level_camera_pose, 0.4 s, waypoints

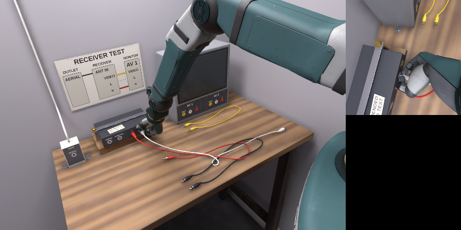R -174 525 756, -83 51 23, 56 76 33, 1, tips 17 35 106, 18 56 108, 7 45 63. Camera 568, -4 52 86, 100 8 0
R457631439417551523556576533001t500500500i500500500m500500500

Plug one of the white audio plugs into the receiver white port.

R455631440417551522555576533004t500497500i499503500
